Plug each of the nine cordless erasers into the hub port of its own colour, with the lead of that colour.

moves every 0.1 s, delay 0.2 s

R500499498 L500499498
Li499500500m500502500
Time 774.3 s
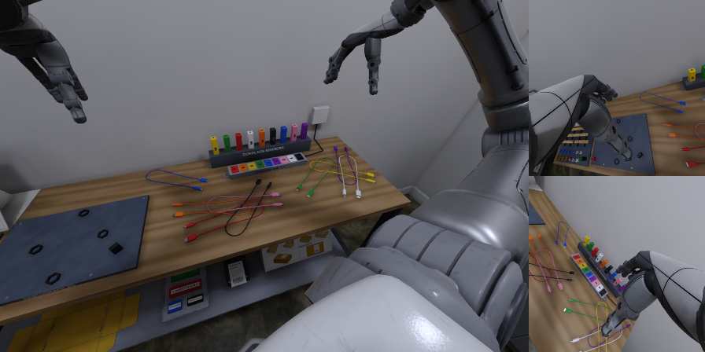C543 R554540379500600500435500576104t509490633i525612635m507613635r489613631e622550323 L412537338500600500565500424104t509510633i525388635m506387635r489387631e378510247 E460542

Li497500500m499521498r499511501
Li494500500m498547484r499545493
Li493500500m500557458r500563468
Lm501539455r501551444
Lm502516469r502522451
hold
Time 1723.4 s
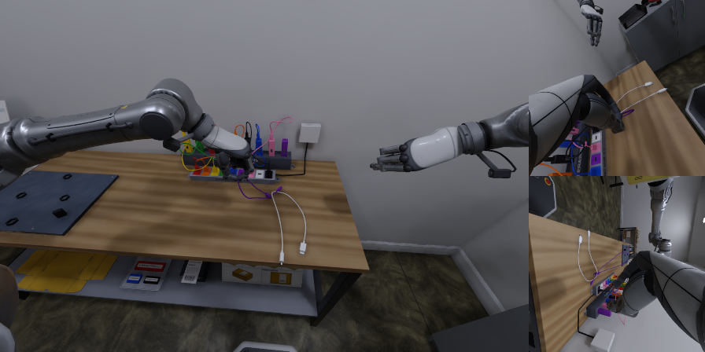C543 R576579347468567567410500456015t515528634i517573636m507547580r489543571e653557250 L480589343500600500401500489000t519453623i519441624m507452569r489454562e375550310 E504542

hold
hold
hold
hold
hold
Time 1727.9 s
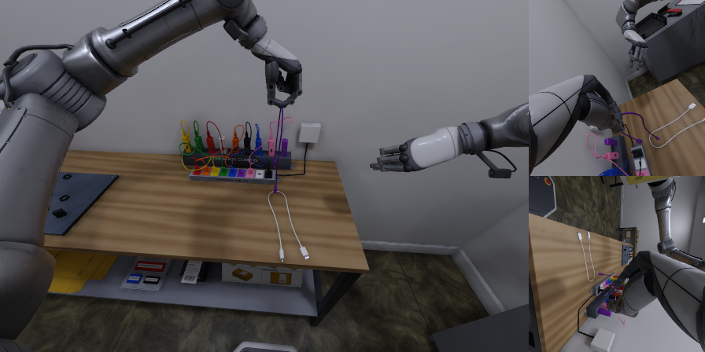C543 R575579346468567567410500456015t515528634i517573636m507547580r489543571e653557250 L510550368500600500401500489000t519453623i519441624m507452569r489454562e412530330 E504542

hold
hold
hold
hold
hold
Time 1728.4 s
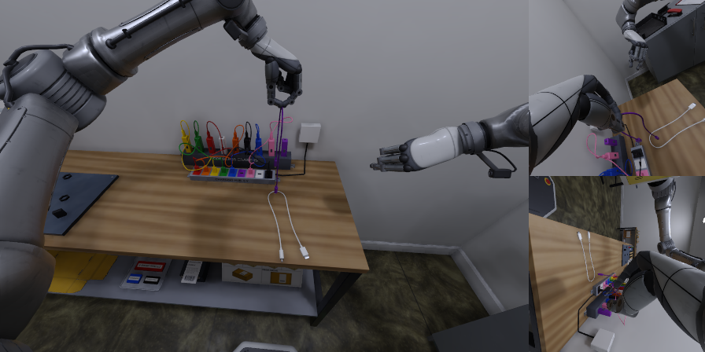C543 R575579346468567567410500456015t515528634i517573636m507547580r489543571e653557250 L510550368500600500401500489000t519453623i519441624m507452569r489454562e412530330 E504542

hold
hold
hold
L494499497
L489498495
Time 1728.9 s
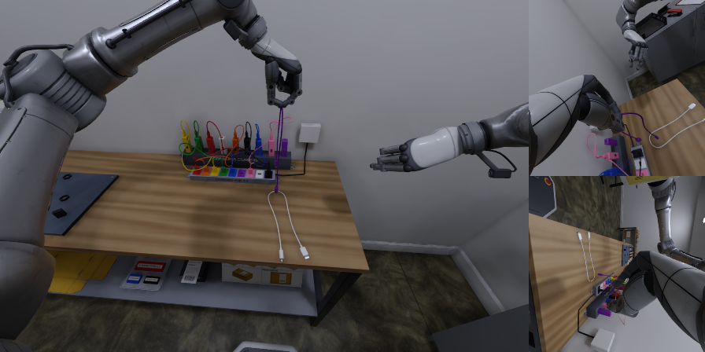C543 R575579346468567567410500456015t515528634i517573636m507547580r489543571e653557250 L510550368500600500401500489000t519453623i519441624m507452569r489454562e412530330 E504542

L483497493500501500500
L478497491
L472496490
L467496489500501500500
L460495489
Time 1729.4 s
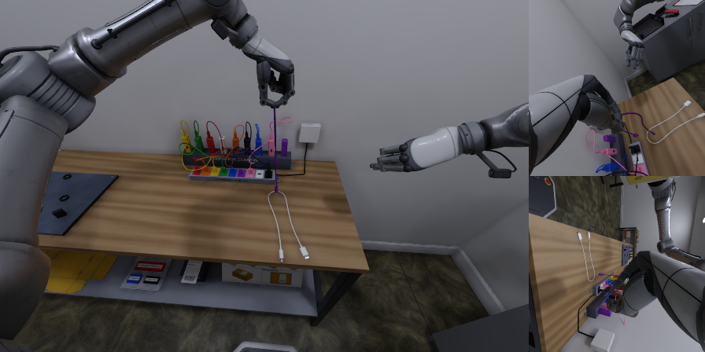C543 R575579346468567567410500456015t515528634i517573636m507547580r489543571e653557250 L501549365500600500400500490000t519453623i519441624m507452569r489454562e404530327 E504542

L454495489500501500500
L447494489499502500500e464500478
L442494490499502500500e463499475
L440494493499502500500e465501474
L440496495500502501500e468503474
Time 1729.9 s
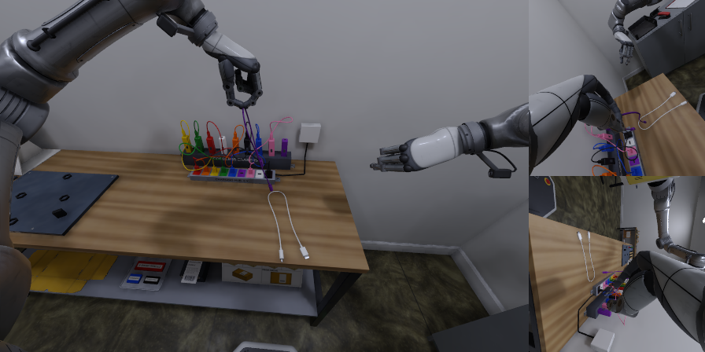C543 R576579346468567567410500456015t515528634i517573636m507547580r489543571e653557250 L477547360501600500400501493000t519453623i519441624m507452569r489454562e385531316 E504542

L439496497500503501500e471503474
L439496499499503501500e475501475
L439498501499503500500e478500476
L439500503
L439502505500503501500
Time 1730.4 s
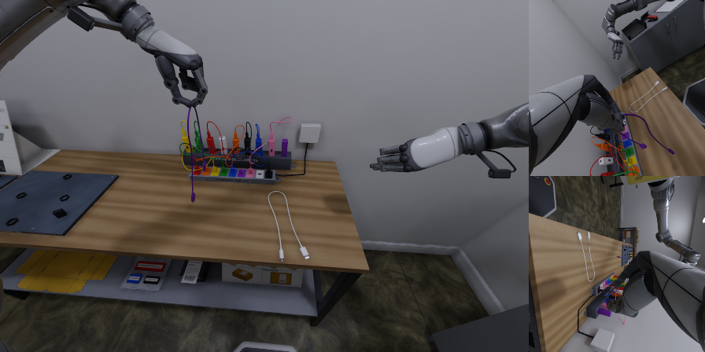C543 R576579347468567567410500456015t515528634i517573636m507547580r489543571e653557250 L447546359501600501400501497000t519453623i519441624m507452569r489454562e370532302 E504542

L441504506500503501500
L446508508499503501500
L452512508499503501500
L461516507
L468519506500502501500
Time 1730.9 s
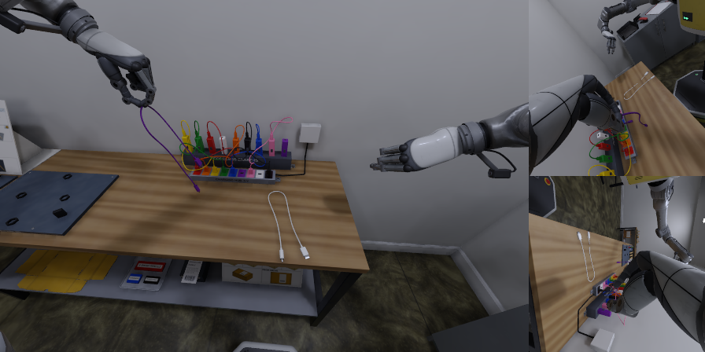C543 R576579347468567567410500456015t515528634i517573636m507547580r489543571e653557250 L422548362501600500400501501000t519453623i519441624m507452569r489454562e364534294 E504542

L478523504
L489525502e497507497
L503527499
L515527497
L525534494
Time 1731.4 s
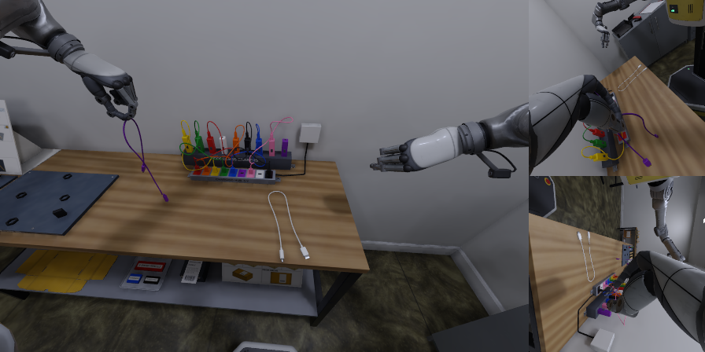C543 R576579347468567567410500456015t515528634i517573636m507547580r489543571e653557250 L410560365500600500400500504000t519453623i519441624m507452569r489454562e361538291 E504542

L532540493
L536543492
L537542492
L538541492e504516509
L539541492
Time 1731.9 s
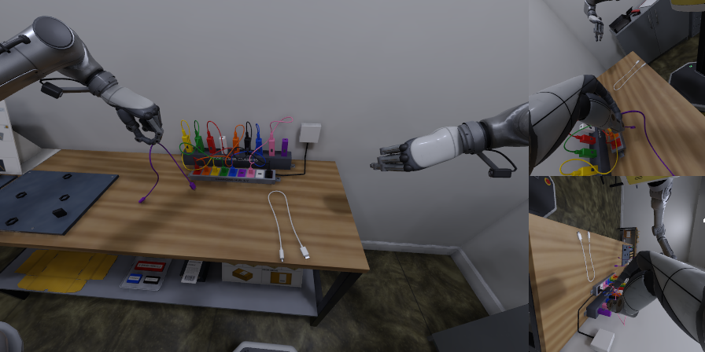C543 R576579347468567567410500456015t515528634i517573636m507547580r489543571e653557250 L426581362499600500400499504000t519453623i519441624m507452569r489454562e360545292 E504542

L540540492
L540540491
L540539491
L540539492
L541538492
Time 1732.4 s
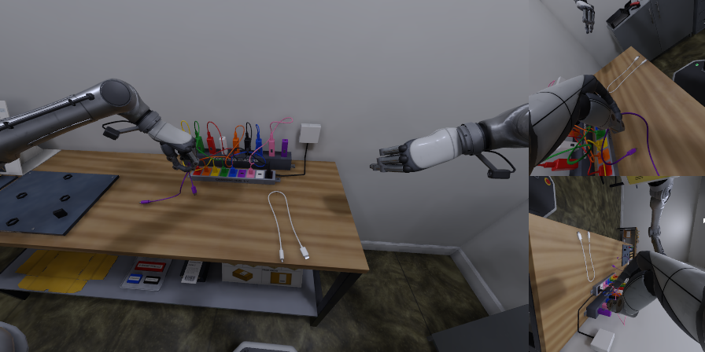C543 R576580347468567567410500456015t515528634i517573636m507547580r489543571e653557250 L444601359499600499400499504000t519453623i519441624m507452569r489454562e364556297 E504542

L542538491e518525518
L543537491e520526518
L543537492e522527518
L542537492
L541536492
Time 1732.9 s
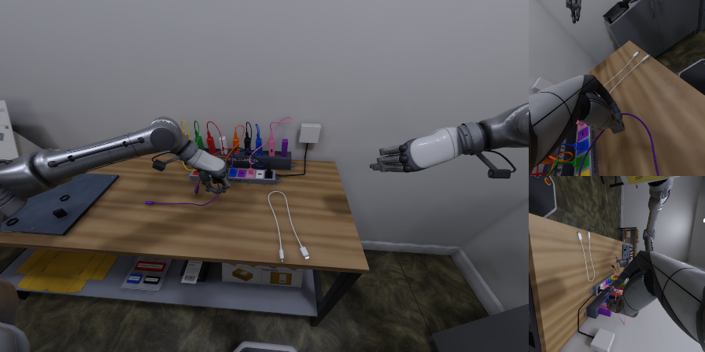C543 R576579347468567567410500457015t515528634i517573636m507547580r489543571e653557250 L465620355499600499400500504000t519453623i519441624m507452569r489454562e373569306 E504542

L536530493
L529524494
L521517495
L514512496
L507506498
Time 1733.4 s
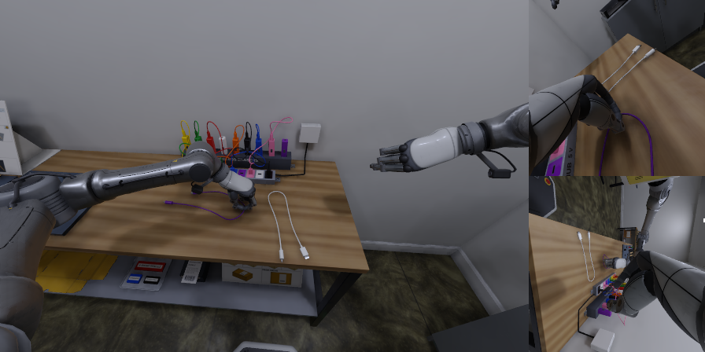C543 R576579346468567567410500457015t515528634i517573636m507547580r489543571e653557250 L483636352500600499400500504000t519453623i519441624m507452569r489454562e384581312 E504542

L502502499
hold
hold
hold
Lt501493497
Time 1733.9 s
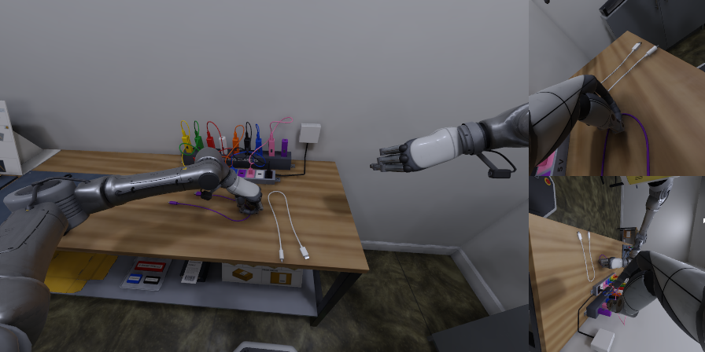C543 R576579346468567567410500456015t515528634i517573636m507547580r489543571e653557250 L486639351500600500400500503000t519453623i519441624m507452569r489454562e385583312 E504542

Lt500497498i500503498m500500502r500501502
Lt499507499i500496499m500499504r500501505
Lt498514499i499490499m500501505r500501506
Lt498514500i499490500m499501508r500501506
Lm500502505r500501505
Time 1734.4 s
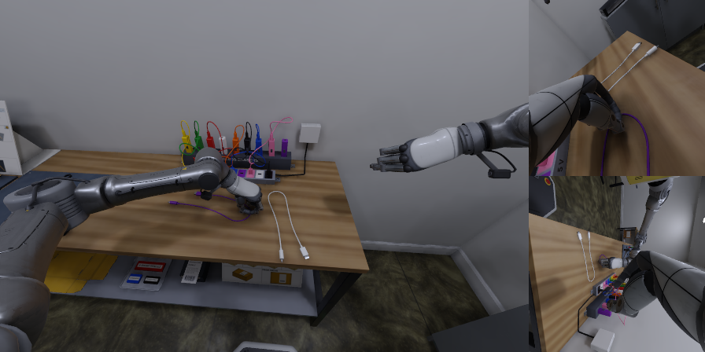C543 R576579346468567567410500456015t515528634i517573636m507547580r489543571e653557250 L486638351500600500400500504000t518459622i519437623m507452573r489455566e385583312 E504542

Lm500501504r500501503
Lm500500502
L499498499
L499494499
L500487499
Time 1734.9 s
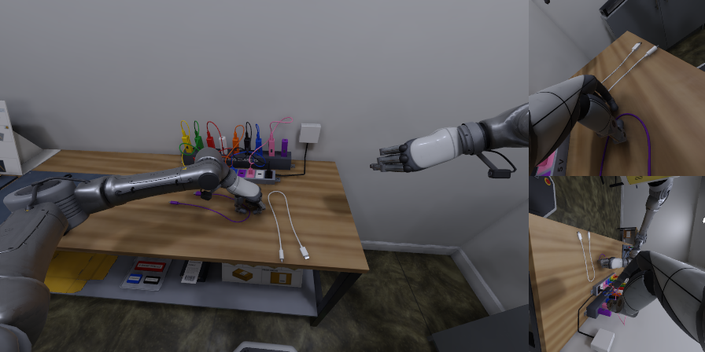C543 R576579346468567567410500456015t515528634i517573636m507547580r489543571e653557250 L486638351500600500400500504010t517468623i518431624m507453580r489456571e385583312 E504542

L500476499
L499466500
L499463500
L499467499
L499479499
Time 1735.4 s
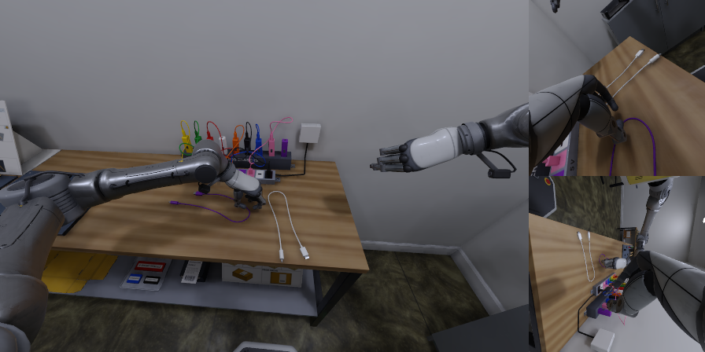C543 R576579346468567567410500456015t515528634i517573636m507547580r489543571e653557250 L486628351500600500400500503010t517468623i518430624m507453580r489456571e384576314 E504542

hold
hold
hold
L490499498500496500500t500502500i500498500
L481499498500490500500
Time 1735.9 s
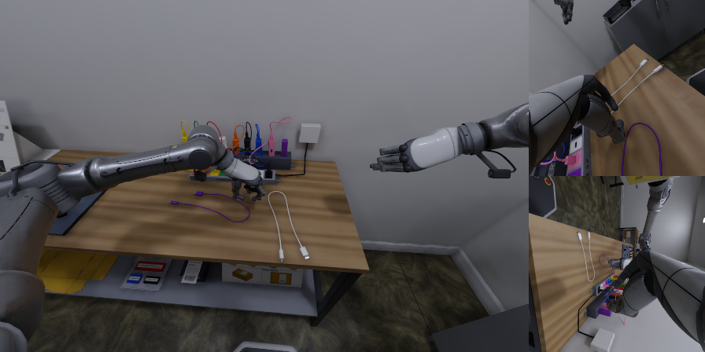C543 R576579346468567567410500456015t515528634i517573636m507547580r489543571e653557250 L486621351500600500400500504010t517468623i518430624m507453580r489456571e384573314 E504542

L473498498500485500500
R497499499 L469498498500482500500
R487502500500501500500 L469499499500481500500
R474505501500502500500 L472500500500480500500
R461508501500503500500 L474500501500480500500
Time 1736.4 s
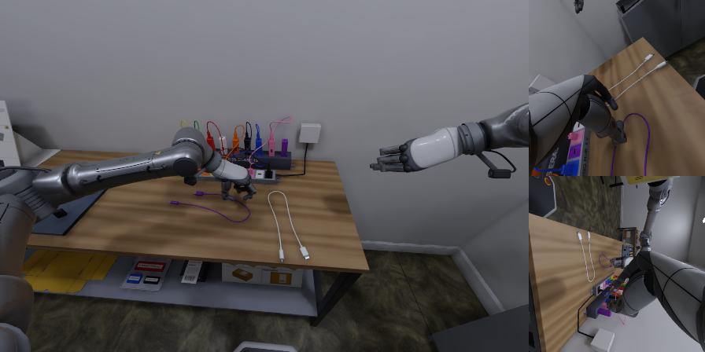C543 R575580347468567567410500457015t515528634i517573636m507547580r489543571e653558251 L475620351500600500402500481013t516470623i518428624m507453580r489456571e372572305 E504542

R453511502500504500500 L475500500500480500500
R448511502500504500500 L476501500501480500500
R447511502501504500500 L477501501501480500500
R447511502501505500500 L478501502500481500500
R447511501501505500500 L478501502500481500500
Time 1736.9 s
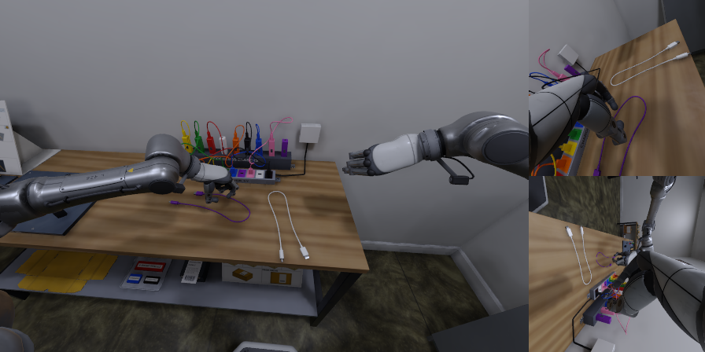C543 R551585349473567569407500463015t515528634i517573636m507547580r489543571e649564265 L462621352500600500416500445013t516470623i518428624m507453580r489456571e364572294 E504542

R447510501501505501500 L480501502500480500500
R449510502501505501500 L480501503500480500500
R455509502 L480501503500480500500e495502491
R464508501500503500500 L480502503500481501500
R475506500 L480502504501481501500
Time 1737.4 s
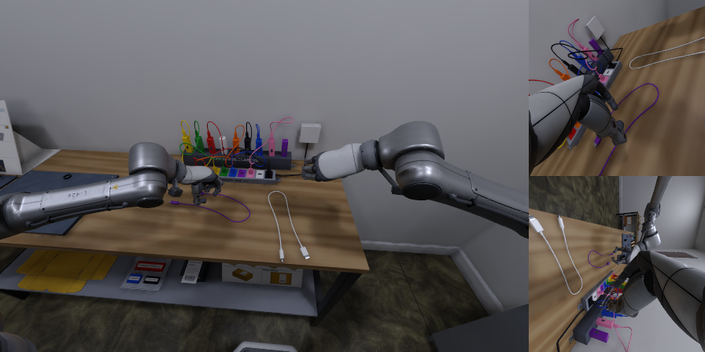C543 R526591350478567571405500470015t515528634i517573636m507547580r489543571e635580285 L451622353501600499441500420013t516470623i518428624m507453580r489456571e360573286 E504542

R483503499 L480502505501480501500
R491502499 L480502505500480500500
L480503506500480500500
R500499499 L479503508500480501500
L478504509500482501500
